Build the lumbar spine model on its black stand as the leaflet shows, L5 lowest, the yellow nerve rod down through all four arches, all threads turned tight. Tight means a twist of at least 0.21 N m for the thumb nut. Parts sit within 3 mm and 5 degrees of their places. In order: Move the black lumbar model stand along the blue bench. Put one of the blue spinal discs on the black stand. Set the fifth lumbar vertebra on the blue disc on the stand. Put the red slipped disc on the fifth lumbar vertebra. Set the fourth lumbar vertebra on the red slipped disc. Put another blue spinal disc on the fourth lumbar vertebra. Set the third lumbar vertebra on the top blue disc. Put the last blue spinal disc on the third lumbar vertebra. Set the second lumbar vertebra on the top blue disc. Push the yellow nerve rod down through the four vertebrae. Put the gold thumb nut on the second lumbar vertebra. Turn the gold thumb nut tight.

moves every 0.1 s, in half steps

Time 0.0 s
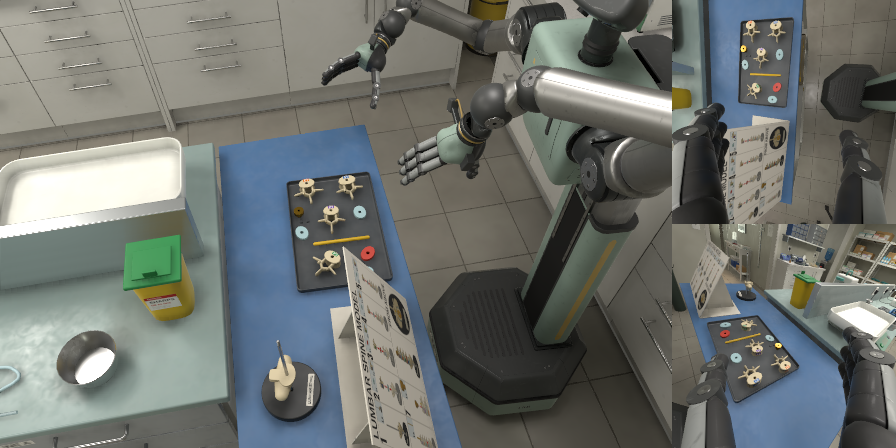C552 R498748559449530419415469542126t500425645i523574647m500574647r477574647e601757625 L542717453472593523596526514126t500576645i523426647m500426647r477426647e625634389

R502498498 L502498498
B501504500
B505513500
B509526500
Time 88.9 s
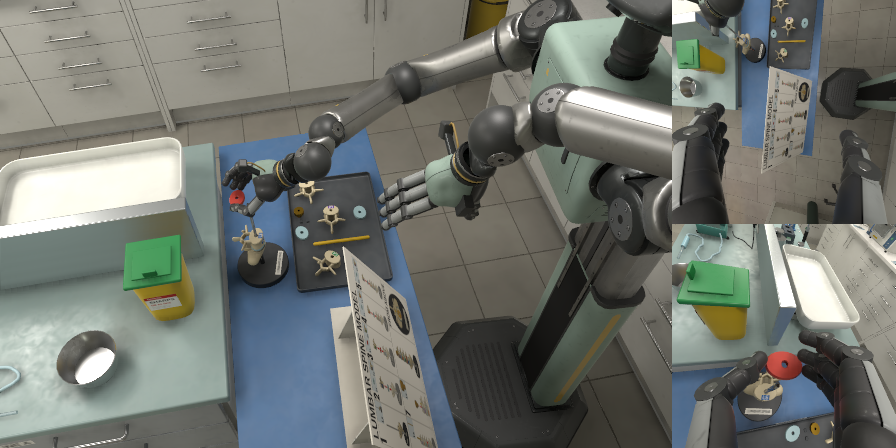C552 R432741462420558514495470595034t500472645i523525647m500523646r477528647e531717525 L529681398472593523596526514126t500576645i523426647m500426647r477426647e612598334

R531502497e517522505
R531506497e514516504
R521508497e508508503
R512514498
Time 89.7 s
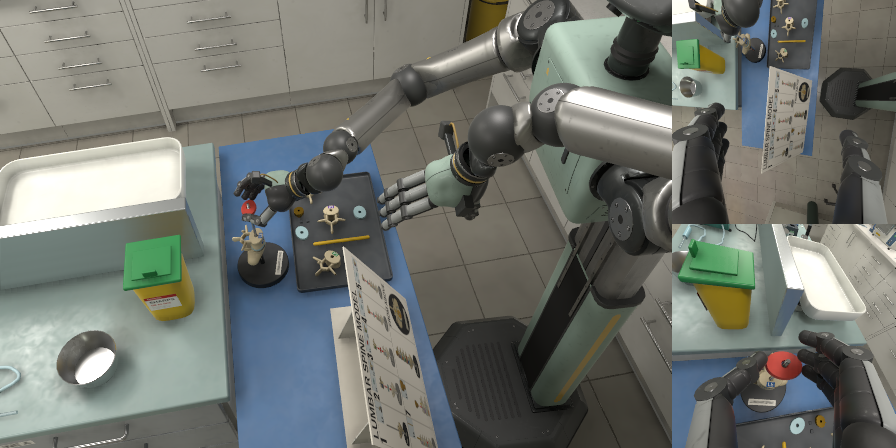C552 R437750461420558514494470595034t500472645i523525647m500523646r477528647e535721527 L529681398472593523596526514126t500576645i523426647m500426647r477426647e612598334

R504560503
R502560502
R502564500e505510493
R504562501e506512491
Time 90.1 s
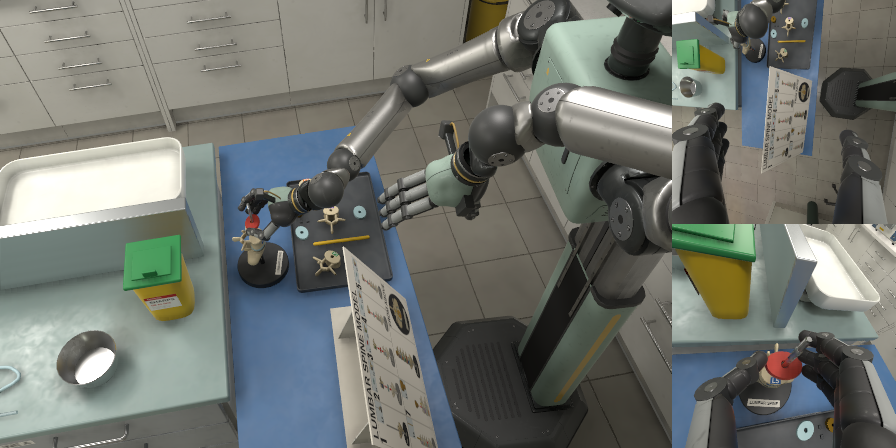C552 R437764461420558514494470595034t500472645i523525647m500523646r477528647e535721527 L529681398472593523596526514126t500576645i523426647m500426647r477426647e612598334

R504558501
R502544500
R504534501
R504520501
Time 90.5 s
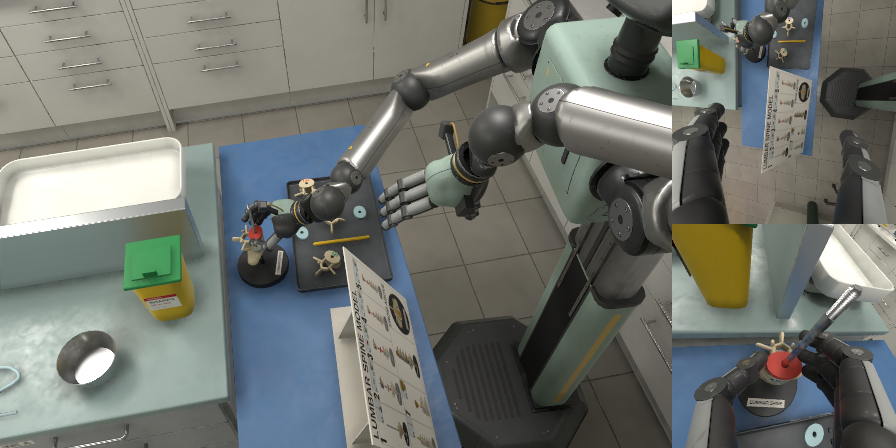C552 R437774461420558514494470595034t500472645i523525647m500523646r477528647e535723525 L529681398472593523596526514126t500576645i523426647m500426647r477426647e612598334

R502510500
hold
Rr500499500
Rt500501500
Rt500499500r500500499
Ri500501500m500501500r500501500
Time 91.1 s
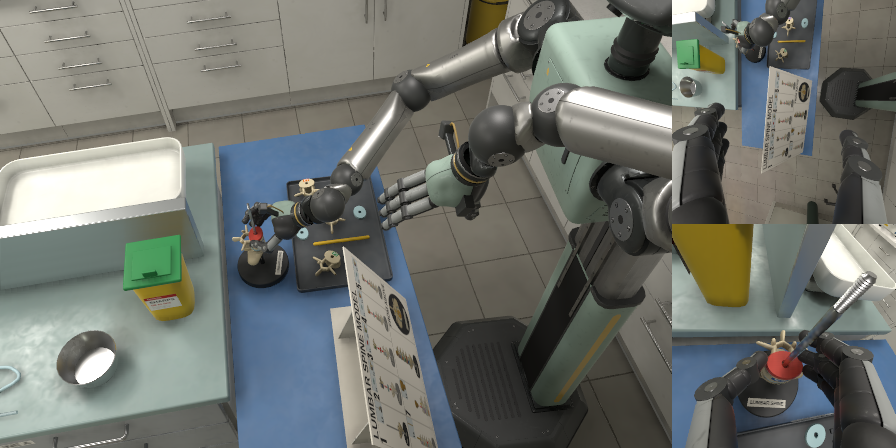C552 R437775461420558514494470595034t500471645i523525647m500523646r477529646e535723525 L529681398472593523596526514126t500576645i523426647m500426647r477426647e612598334

Rt500498500i500502500m500502500
Rt500498500r500501500
Rt500496500i500504500m500504500r500503500
Rt500496500i500505500m500505500r500504500
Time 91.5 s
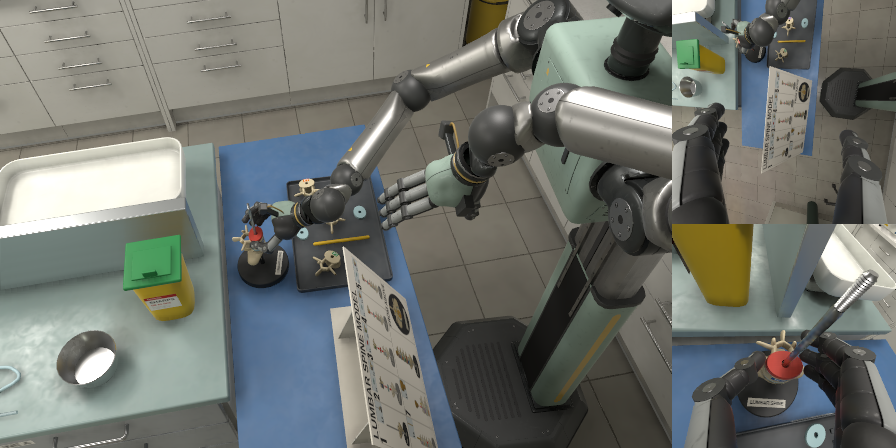C552 R437775461420558514494470595040t500469645i523528647m500526646r477531647e535723525 L529681398472593523596526514126t500576645i523426647m500426647r477426647e612598334

Rm500506500r500502500
hold
Rm500503500
hold
hold
